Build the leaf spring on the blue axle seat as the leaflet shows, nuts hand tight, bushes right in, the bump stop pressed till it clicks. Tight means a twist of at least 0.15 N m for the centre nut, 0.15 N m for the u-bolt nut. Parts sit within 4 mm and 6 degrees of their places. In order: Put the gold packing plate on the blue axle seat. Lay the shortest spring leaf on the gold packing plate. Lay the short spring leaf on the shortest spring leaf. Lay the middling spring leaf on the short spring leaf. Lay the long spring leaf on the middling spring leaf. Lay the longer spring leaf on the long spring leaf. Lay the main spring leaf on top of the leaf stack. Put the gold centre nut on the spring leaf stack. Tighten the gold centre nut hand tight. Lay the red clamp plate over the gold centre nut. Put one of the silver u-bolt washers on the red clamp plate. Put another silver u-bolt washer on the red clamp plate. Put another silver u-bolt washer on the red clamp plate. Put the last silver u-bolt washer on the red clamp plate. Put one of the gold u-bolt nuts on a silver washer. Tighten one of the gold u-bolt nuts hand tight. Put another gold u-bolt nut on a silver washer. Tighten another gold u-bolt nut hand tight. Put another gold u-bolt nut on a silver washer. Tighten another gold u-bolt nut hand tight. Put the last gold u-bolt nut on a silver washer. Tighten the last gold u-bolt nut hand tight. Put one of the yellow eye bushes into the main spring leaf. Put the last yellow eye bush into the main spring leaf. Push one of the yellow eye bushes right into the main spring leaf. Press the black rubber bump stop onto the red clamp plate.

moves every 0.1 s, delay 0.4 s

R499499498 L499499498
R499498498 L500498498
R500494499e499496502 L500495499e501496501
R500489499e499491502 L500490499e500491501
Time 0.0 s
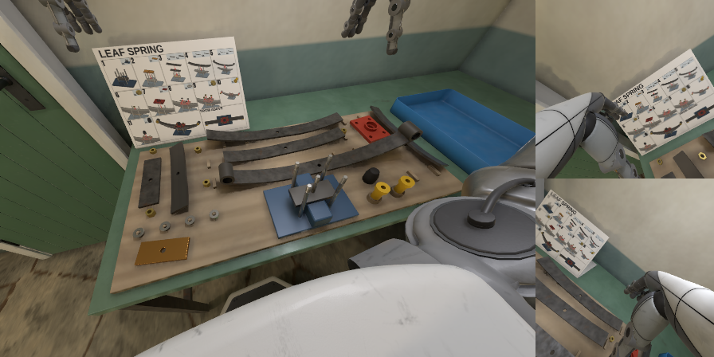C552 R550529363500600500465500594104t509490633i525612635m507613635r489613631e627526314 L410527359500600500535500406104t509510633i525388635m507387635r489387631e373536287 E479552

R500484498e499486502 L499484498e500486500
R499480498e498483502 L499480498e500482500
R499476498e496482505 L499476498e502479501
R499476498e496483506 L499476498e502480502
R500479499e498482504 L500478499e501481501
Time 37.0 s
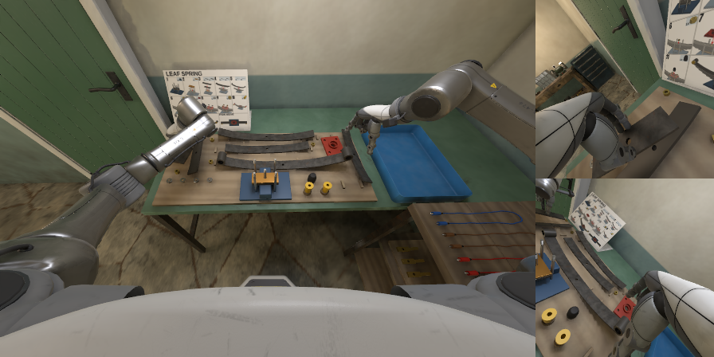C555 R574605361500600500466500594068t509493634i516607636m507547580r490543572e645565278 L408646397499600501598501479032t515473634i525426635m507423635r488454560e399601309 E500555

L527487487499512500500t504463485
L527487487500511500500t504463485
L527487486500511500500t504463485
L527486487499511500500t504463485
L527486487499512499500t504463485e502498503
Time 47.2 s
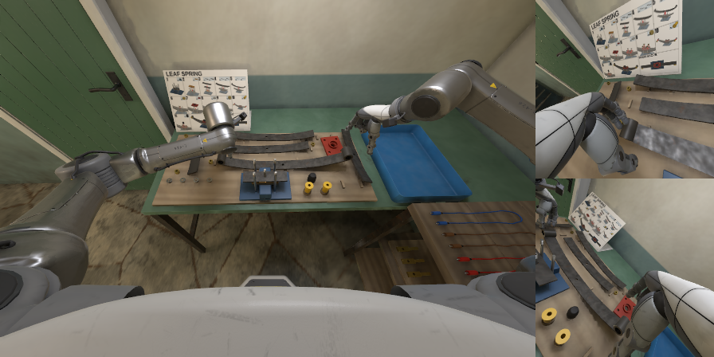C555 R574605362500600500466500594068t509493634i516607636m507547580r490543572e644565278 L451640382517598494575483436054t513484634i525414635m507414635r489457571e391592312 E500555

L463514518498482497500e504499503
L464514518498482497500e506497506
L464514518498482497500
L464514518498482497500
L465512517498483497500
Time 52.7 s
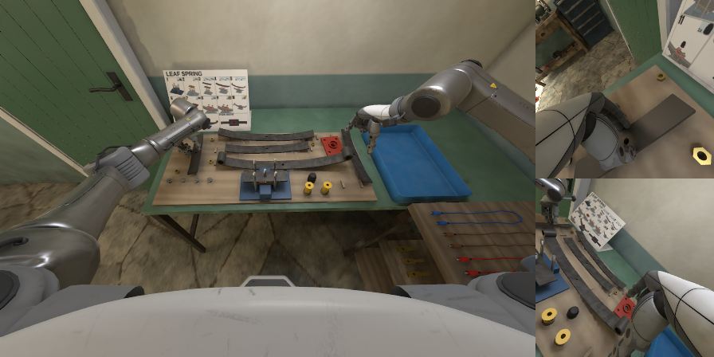C555 R574605362500600500466500594068t509493634i516607636m507547580r490543572e644565279 L408662406532595503594468509033t515472634i525424635m507421635r489455565e404592318 E500555

Lt502477493i499510498
Lt502476492m499513496r500500499
Lt502475492i499511498
Lt502473491m500514496
Lt502472490i499512497m500515495
L500499499t503471490r500499499
L500496499t503470489i499513497
L500492499t503469488i499513496m499516494
L500488499t503469488i498514496m499517494r500500499
L499484498t503468488i498515496
L502486497t499488495
L500492498t499491497i499510498m500508499
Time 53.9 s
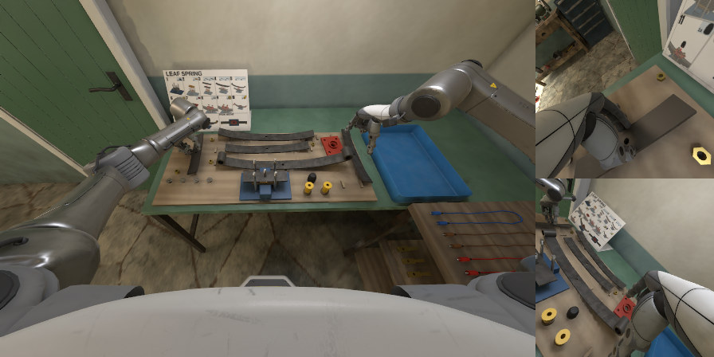C555 R574605361500600500466500594068t509493634i516607636m507547580r490543572e645565278 L409662406532595503594468509033t515471634i526424635m507421635r489454562e404592318 E500555

Lt495522510i501493503m501492506r500503510
Lt496519509i501496503m501494506
Lt497513507i501499502m500497504r500501508
Lt500500502
Lt501496501i500505500m500505500
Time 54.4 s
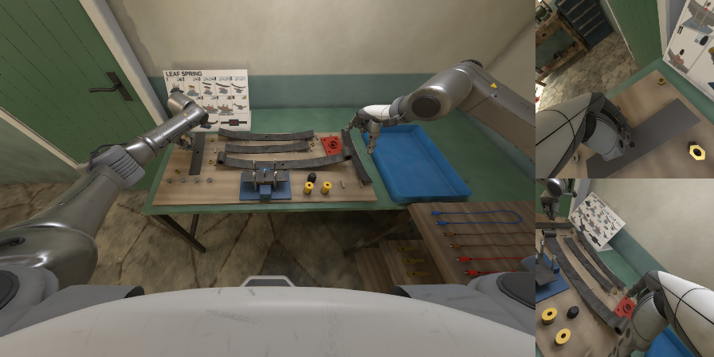C555 R574605361500600500466500594068t509493634i516607636m507547580r490543572e644565278 L409657406532595503594468509000t520446627i524435633m506439631r489455564e402591318 E500555

Lt501496500i500505500m500505500
Lt501495500i500505500m500505500
Li500505500m500505500
L500498498t499506500i500499500m500496500
L501496498501500502500t498511500i500494500m500491500
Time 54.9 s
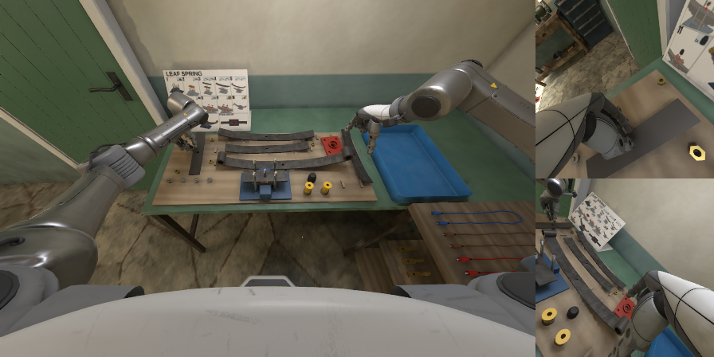C555 R574604361500600500466500594068t509493634i516607636m507547580r490543572e644565278 L409657406532595503594467509004t517458635i525436636m507438635r489456572e402591318 E500555

L501496498501500504500t498514500i500490500m500488500
L502498497501500505500t498513500i500489500m500489500
L503499497502501506500t498512500i500489500m500489500
L503500497502501506500t498511500i500489500m500489500
L502501497502500506500t498511500i500489500m500489500
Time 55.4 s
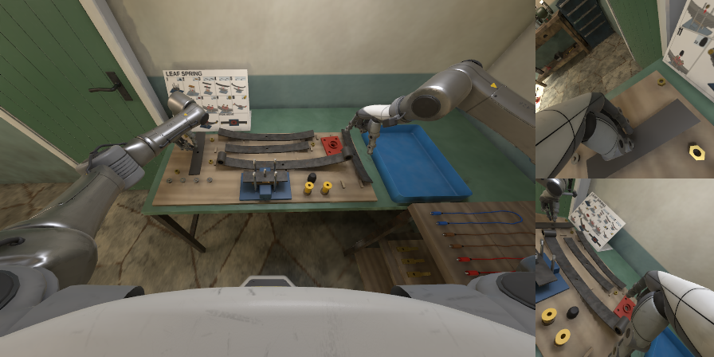C555 R574605361500600500466500594068t509493634i516607636m507547580r490543572e644565278 L409656406530595504595470509015t516465635i525434636m507433635r489456572e401591318 E500555

L502501497501500506500t498511499i500489500m500489500
L502501497501501506500i500492500
L503501498502501506500
L503501497502500506500
L503501497501500506500
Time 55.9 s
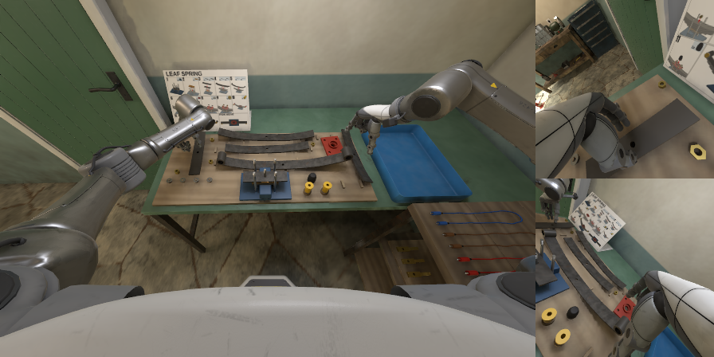C555 R574605361500600500466500594068t509493634i516607636m507547580r490543572e644565278 L410656405519598506598480507051t513483634i525416636m507415635r489456572e402592317 E500555

L502501497501500505500
L502501497502501506500
L502501497502501506500
L502501497502500506500
L501500498501500504500
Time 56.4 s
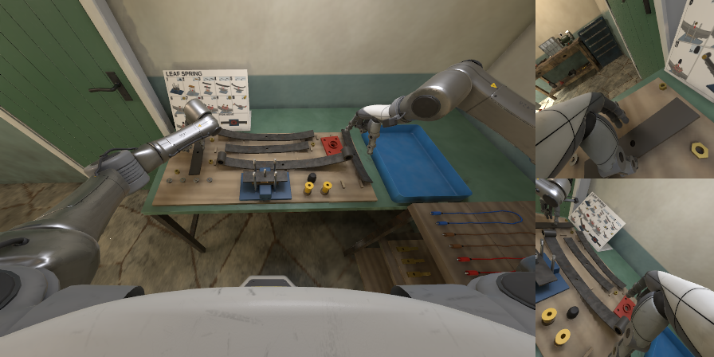C555 R574605361500600500466500594068t509493634i516607636m507547580r490543572e644565278 L411657404509599509599491506059t513487634i525412636m507411635r489456572e404594317 E500555

hold
L500499499
hold
hold
hold
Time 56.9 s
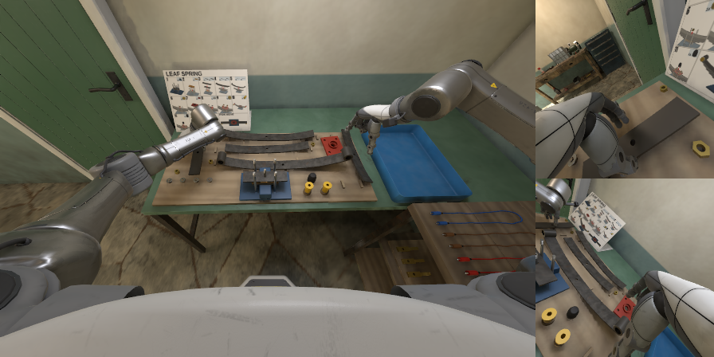C555 R574605361500600500466500594068t509493634i516607636m507547580r490543572e644565278 L412658404500599511600499505059t513487634i525411636m507411635r489456572e405595317 E500555

hold
hold
L500507499
L500514500
L499516500
L499512501501500501500
L499507499
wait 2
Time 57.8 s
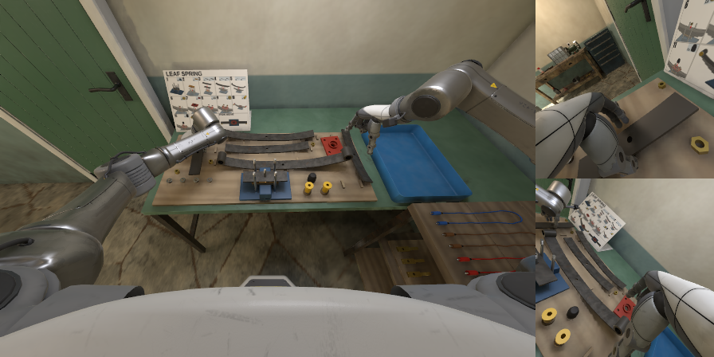C555 R574605361500600500466500594068t509493634i516607636m507547580r490543572e644565278 L412663404501599511600499505059t513487634i525411636m507411635r489456572e408597317 E500555

L500499499
Lt500497500i500501500m500502500
Lt501494501i500505500m500505500
hold
Lt501496500i500505500m500505500
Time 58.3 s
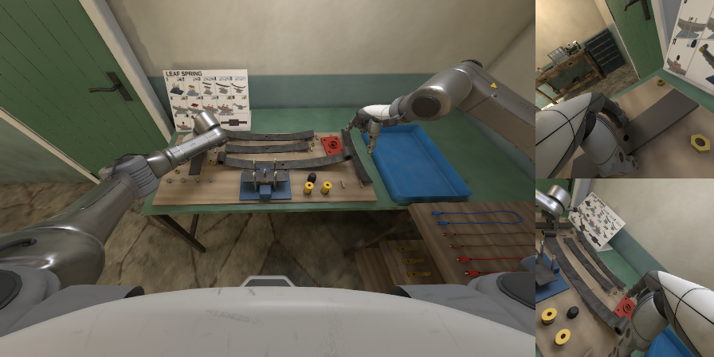C555 R574605361500600500466500594068t509493634i516607636m507547580r490543572e644565278 L412665404500599511600500505059t513487634i525411636m507411635r489456572e409598317 E500555

Lt501496500i500505500m500505500
Lt501496500i500505500m500501500
Lt501486498i500507499m500506499r500500498
Lt503470492i499514497m499514496r500500497
Lt504458485i498520495m499520493r500500497
Lt504459486i498520495r500500497
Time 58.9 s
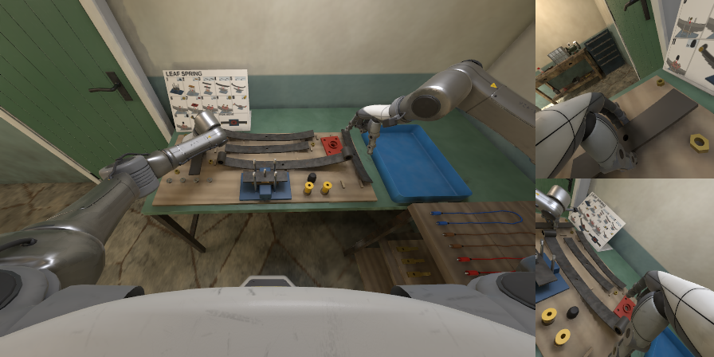C555 R574605361500600500466500594068t509493634i516607636m507547580r490543572e644565278 L412665405500599511600500505047t513481634i525418636m507417636r489456572e409598317 E500555

Lt504458485i498523494m500522492r500500497
Lt504459485r500500497
Lt504458485m499522493r500500497
Lt504458485r500499497
L499496499t504458485r500499497
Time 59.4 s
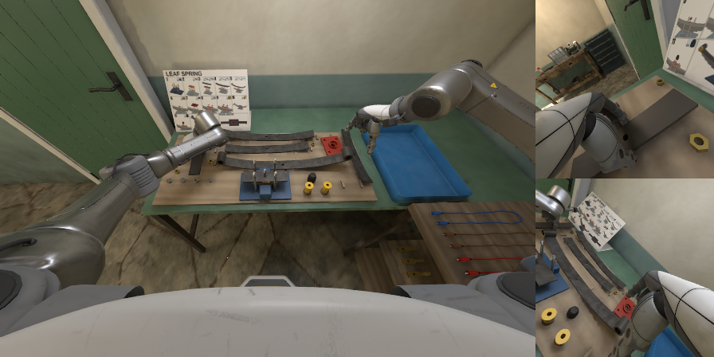C555 R574605361500600500466500594068t509493634i516607636m507547580r490543572e644565278 L412665404500599511600500505043t514478634i526419635m507418635r489456567e409598317 E500555

L499494499t504458484r500499497
L499492499t504458484
L500489499t504458484r500499498
L500486498t504458484e498492504
L500485498t504458484r500499499
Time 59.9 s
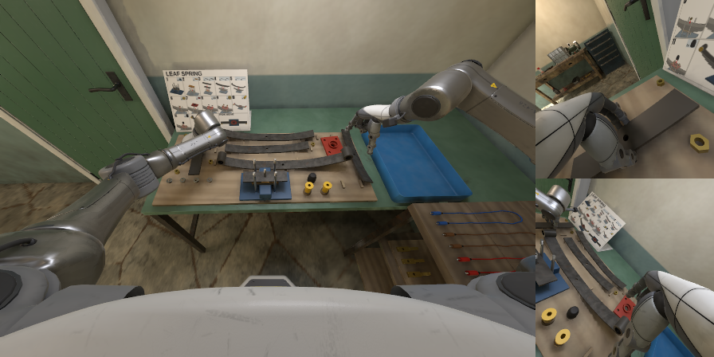C555 R574605361500600500466500594068t509493634i516607636m507547580r490543572e644565278 L412664404500599511600499505043t514478634i526419635m507419635r489455562e408598316 E500555

L499483498t504458484
L499484498t504458484
Lt504458484
L500495499t504458484
Lt504458484
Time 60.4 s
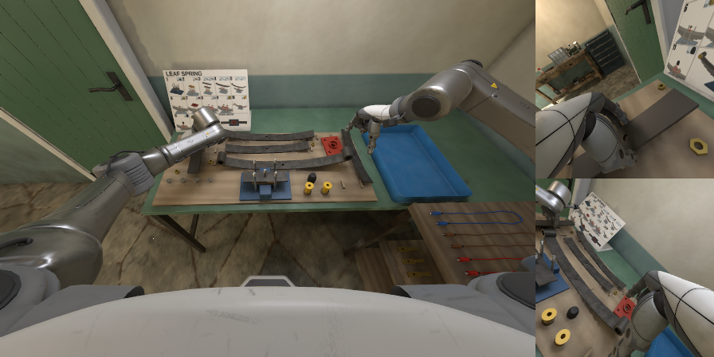C555 R574605361500600500466500594068t509493634i516607636m507547580r490543572e645565278 L412659404500599512600500505043t514478634i526419635m507418635r489454560e406595317 E500555

Lt504458484
Lt504458484
Lt504458484
Lt504458484
Lt504458484
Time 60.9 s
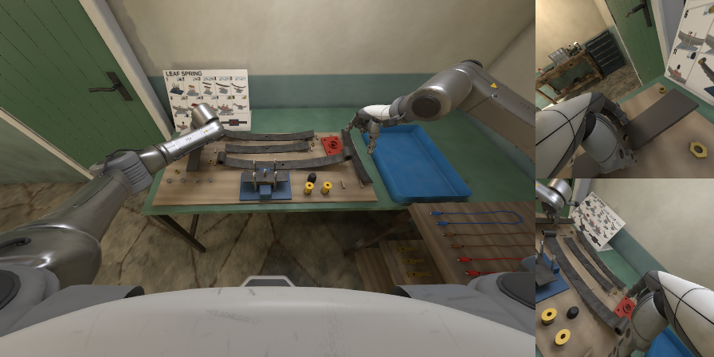C555 R574605361500600500466500594068t509493634i516607636m507547580r490543572e645565278 L412657404500599511600500505043t514478634i526419635m507418635r489454560e405595317 E500555

Lt504458484
Lt504458484
L500497498t504458484
L501497498t504458484
Lt504458484
L500496498t504458484
Lt504458484
Lt504458484
L500493498t504458484
L501486498t504458484
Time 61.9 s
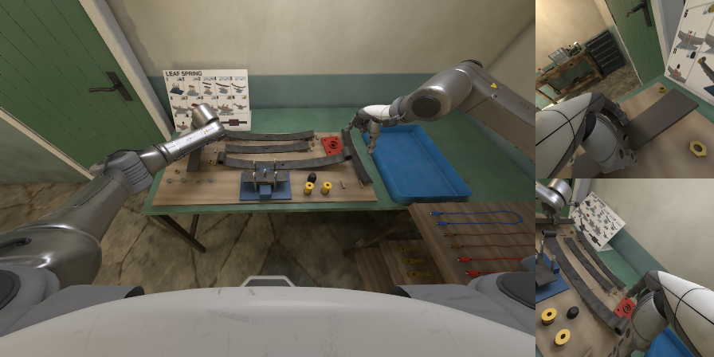C555 R574605361500600500466500594068t509493634i516607636m507547580r490543572e645565278 L412657404500599511600500505043t514478634i526419635m507418635r489454560e406595317 E500555

L506480495500503500500t504458484
L512479491500507500500t504458484
L518482487499510500500t504458484
L523484486499512501500t504458484
L525485485499514501500t504458484m500522492e493497499
L525485485499514501500t504458484e493496499
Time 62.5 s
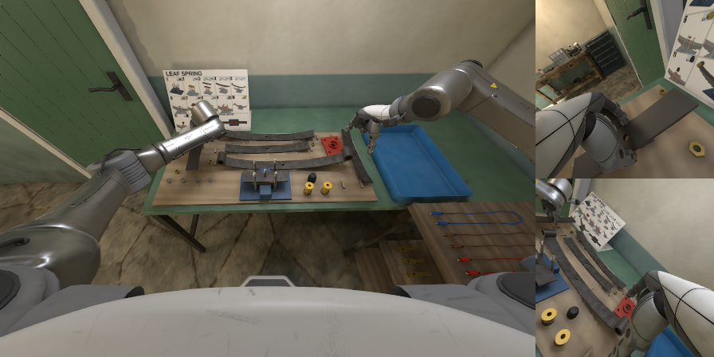C555 R574605361500600500466500594068t509493634i516607636m507547580r490543572e645565278 L414652403500599511600500502043t514478634i526419635m507418635r489454560e402594316 E500555

L525485485499514500500t504458484e495497499
L525486484498514500500t504458484e497498499
L525486484498514501500t504458484e498498500
L525486484499514501500t504458484e498497501
L525485485499514500500t504458484e499496502
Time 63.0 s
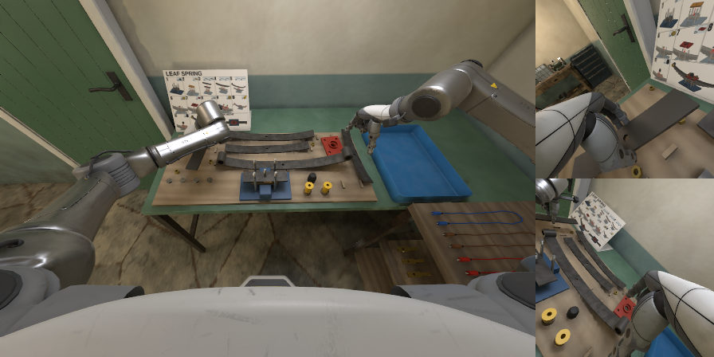C555 R574605361500600500466500594068t509493634i516607636m507547580r490543572e644565278 L426645396501599510598501479043t514478634i526419635m508418635r489454560e397593314 E500555

L525485485499514500500t504458484e500495503
L525485485499513501500t504458484e501495504
L525486485499513501500t504458484e502495504
L526486484498514501500t504458484m498522492e503495504
L525485484498514500500t504458484e503495504
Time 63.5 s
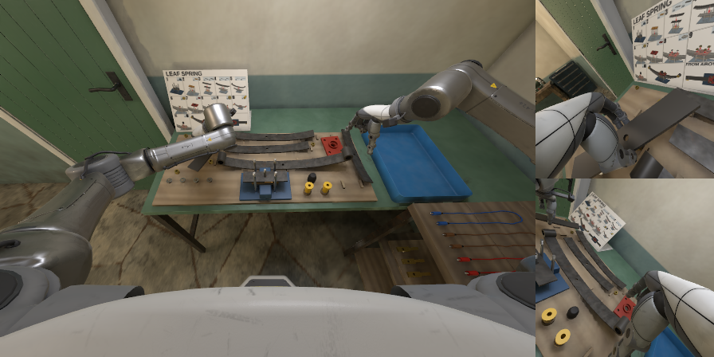C555 R574605361500600500466500594068t509493634i516607636m507547580r490543572e644565278 L440640389502600508589502455043t514478634i526419635m508418635r489454560e395592313 E500555

L525485484499514500500t504458484e503495505
L525486485499514500500t504458484e504495506
L525486485499514501500t505458484e505495506
L525485485499514501500t505458484e506494506
L525485484499513501500t505458484e507493507
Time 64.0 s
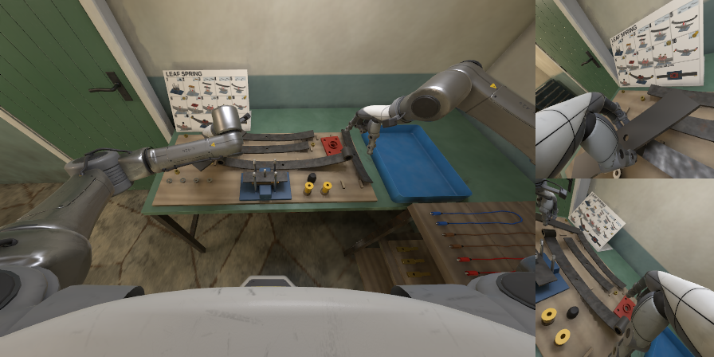C555 R574605361500600500466500594068t509493634i516607636m507547580r490543572e644565278 L453634381501600506575502434043t514478634i526419635m507418635r489454560e396590315 E500555

L525485484499514500500t505458485e507493507
L525485484499514500500t505458485e507494507
L524486485498514501500t505458484e508494507
L524487485498514501500t505458484e510493508
L525486485499514500500t505458484e509492508
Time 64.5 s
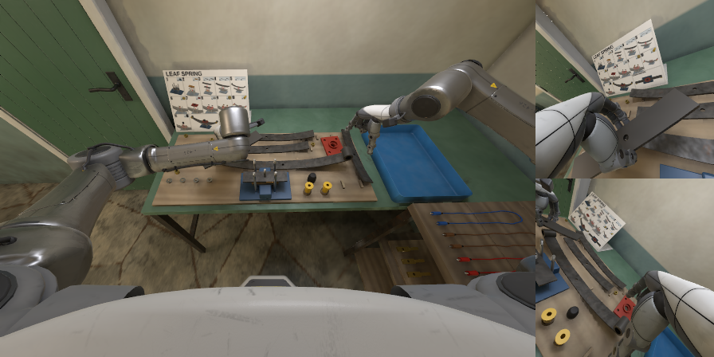C555 R574605361500600500466500594068t509493634i516607636m507547580r490543572e644565278 L467627373500600504557503418043t514478634i526419635m507418635r489454560e399587318 E500555

L525489484499513500500t505458484e510495507
L525492484499513500500t505458484e511497506
L525496484499514501500t505458485e512498506
L524500484499514501500t505458485e510499505
L523503485499513500500t505458485e510500504
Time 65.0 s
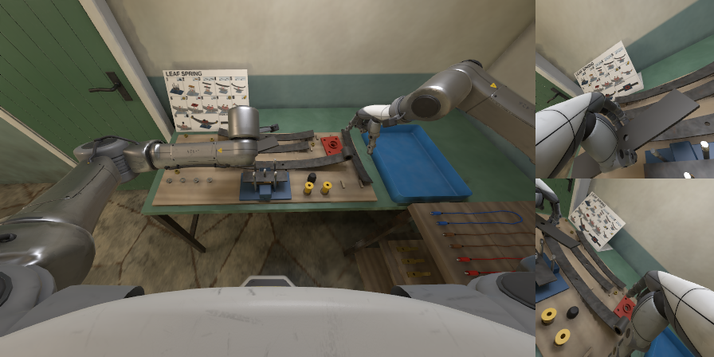C555 R573605361500600500466500594068t509493634i516607636m507547580r490543572e644565278 L480622366500600502534502406043t514478634i526419635m507418635r489454560e403585322 E500555

L521504487499512500500t505458484e509501503
L515507489500509500500t505458484e507503501
L508511493500505500500t505458485e503506499
L502511497t505458485e501506498
L499504499t505458485e500503499
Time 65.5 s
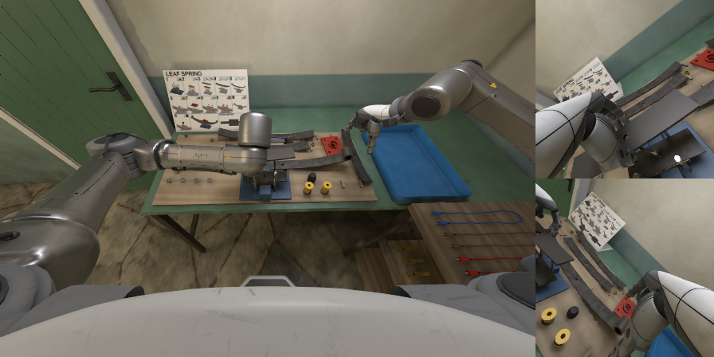C555 R573605361500600500466500594068t509493634i516607636m507547580r490543572e644565278 L493623358498600500510500401043t514478634i526419635m507418635r489454560e409585324 E500555

Lt505458484e499499500
Lt505458485
Lt505458485
Lt505458485
Lt505458485
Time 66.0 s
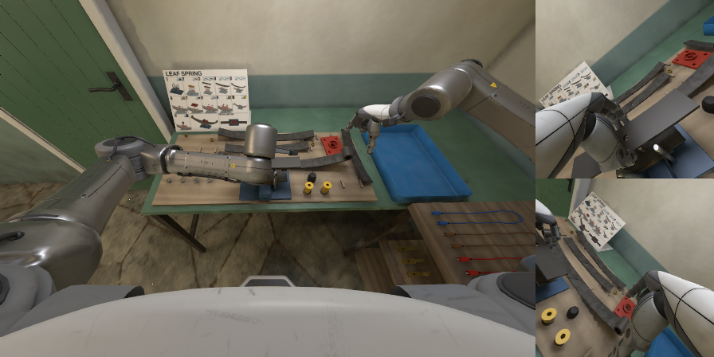C555 R573604361500600500466500594068t509493634i516607636m507547580r490543572e644565278 L497628356498600500503500400043t514478634i526419635m507418635r489454560e410587323 E500555

Lt505458485
Lt505458485
Lt505458485
Lt505458485
L499501498t505458485
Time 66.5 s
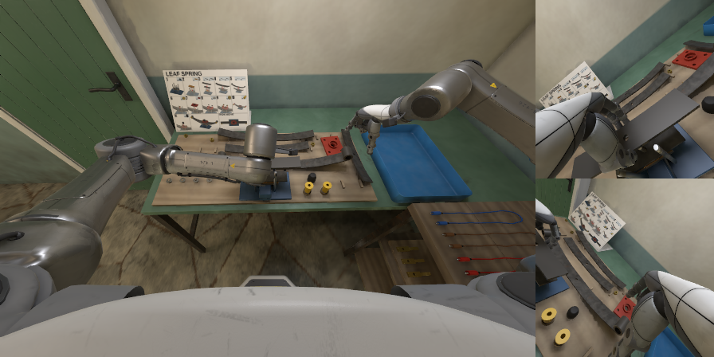C555 R573605361500600500466500594068t509493634i516607636m507547580r490543572e644565278 L497628356498600500503500400043t514478634i526419635m507418635r489454560e410587323 E500555

L498507498t505458485
L497514497t505458485
L498519498t505458485
L499521498t505458485
L499522499t505458485e500510495
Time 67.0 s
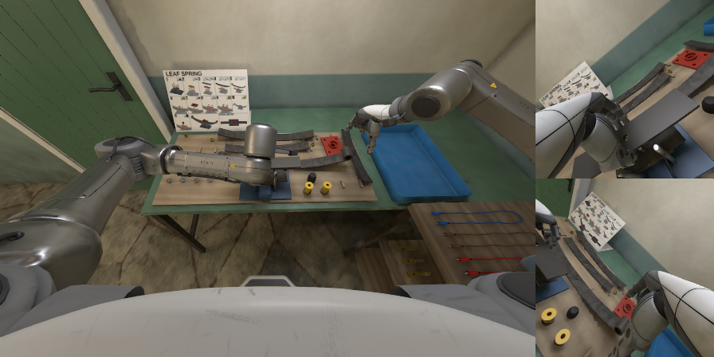C555 R573605361500600500466500594068t509493634i516607636m507547580r490543572e644565278 L497629356498600500503500400043t514478634i526419635m507418635r489454560e410588323 E500555

L499521499t505458485e500508495
L499519499t505458485e500508495
L499515498t505458485e500507496
L499510498t505458485e500506497
L499505499t505458485e500503499
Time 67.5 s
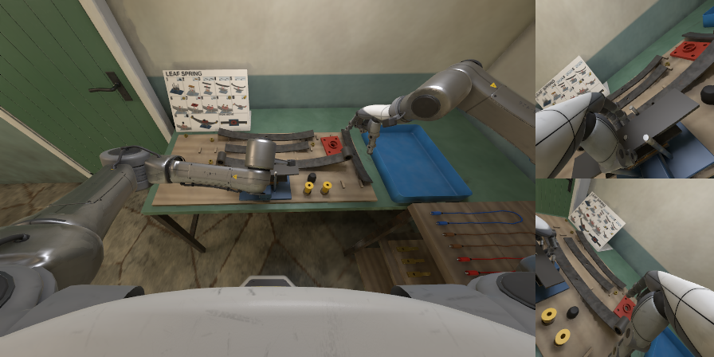C555 R573604361500600500466500594068t509493634i516607636m507547580r490543572e644565278 L496640356498600500503500400043t514478634i526419635m507418635r489454560e409594320 E500555

Lt505458485
Lt505458485
Lt505458485
Lt505458485
Lt506458485
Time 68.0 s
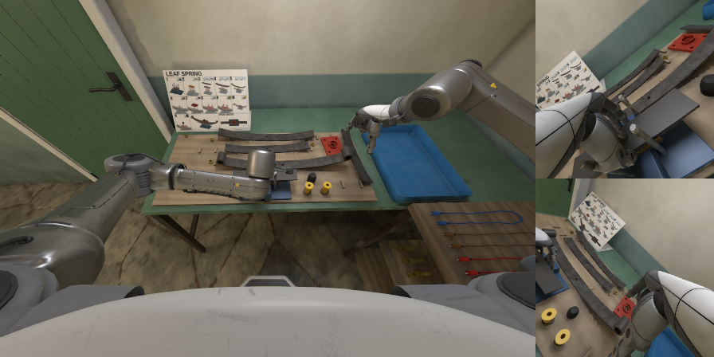C555 R573604361500600500466500594068t509493634i516607636m507547580r490543572e644565278 L496647356498600500503500400043t514478634i526419635m507418635r489454560e409596318 E500555

Lt506458485
Lt506458485
Lt506458485
L499497499500500500500t506458484i497523494
Lt506458484
Lt506458484
Lt506458485
Lt506458485
Lt506458485
Lt506458484
Lt506458484
L499499499t504469491i498516497m499516495
Lt501491499i499505500m500505499
Lt500501500i500499500m500499500
hold
Li500499500
Lt500500499m500499500
Lt500502500i500497500m500497500
Lt499507500i500494500m500493500r500501502
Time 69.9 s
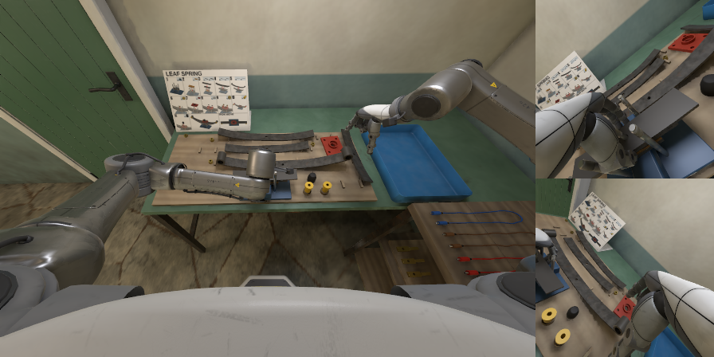C555 R573604362500600500466500594068t509493634i516607636m507547580r490543572e644565279 L496647357498600500503500400047t513480634i526417636m507417636r489454560e409596318 E500555

Lt499508500i500493500m500493500r500502508
Lt499505500i500496500m500497500r500502507
L499498499t500501500i500499500m500501500r500503508
L498493500t500499500i500502500r500500509
L498487500m500502500r500499509
L498479500t500499500
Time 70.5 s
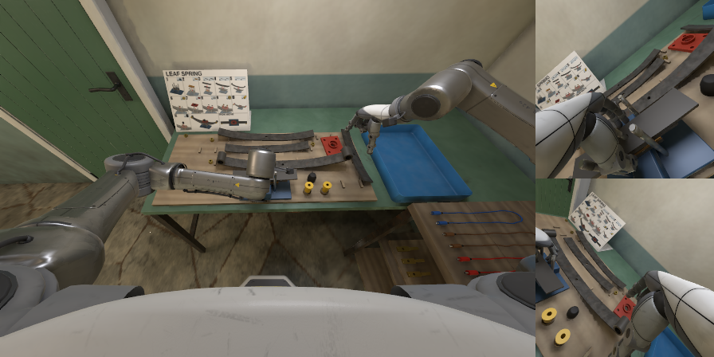C555 R573604362500600500466500594068t509493634i516607636m507547580r490543572e644565279 L496647356498600500503500400062t512487634i526410636m507409636r489456564e410596319 E500555

L497474500r500498504
L496471500e498486507
L498472499499500499500r500500498e499485508
L499472499r500501496e501485508
L500473499r500501495
